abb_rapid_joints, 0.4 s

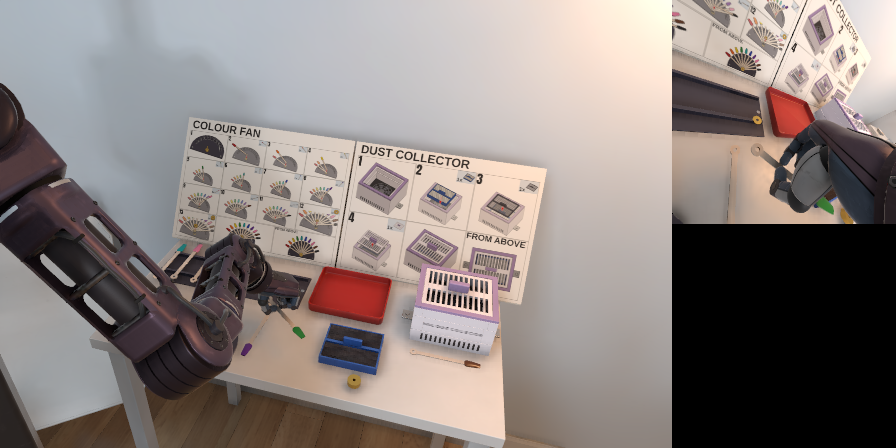R joints -41 18 44 102 4 -65 69, 95 -541 51, 0 0 -100, -9 -100 0, 0, tips 15 29 91, 16 45 92, 5 37 55, -9 34 50, -17 32 46. Torso joints 811. Base. Camera -502 -142 722, 63 -56 -55, -64 -76 5
MoveAbsJ [-40.5,17.8,44.2,102.1,3.7,-65.0,69.3], vmax, fine, tool0;
g_MoveTo 0.0;
Set_thumb [14.8,29.1,90.8];
Set_index [15.6,45.3,91.9];
Set_middle [5.1,36.8,55.3];
Set_ring [-8.6,33.6,50.3];
Set_little [-17.1,32.3,45.5];
Set_torso [810.8];
Set_base [0.0,0.0,0.0];

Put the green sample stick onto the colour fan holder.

MoveAbsJ [-51.3,24.0,36.8,106.0,14.9,-45.8,52.8], vmax, fine, tool0;
Set_thumb [15.6,34.4,87.5];
Set_index [16.6,39.7,89.1];
Set_middle [5.0,36.8,55.2];
Set_ring [-8.8,33.9,49.9];
Set_little [-17.0,33.0,45.6];
Set_base [0.0,0.1,0.0];
